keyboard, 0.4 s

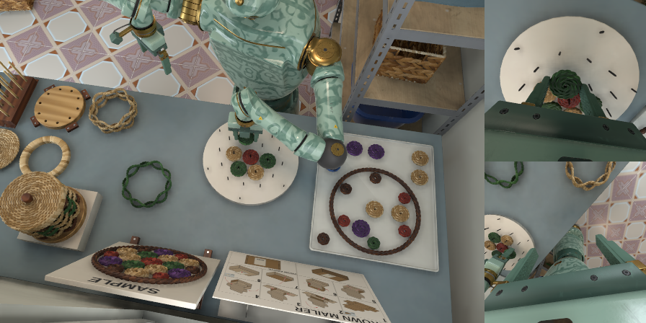R -277 860 724, 0 100 -1, -68 0 73, 110. L 0 1072 561, 0 100 -1, 99 0 -12, 57. Base. Camera 1140, -1 92 40, 100 1 0

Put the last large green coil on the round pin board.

L> a1 f8 s1 x8
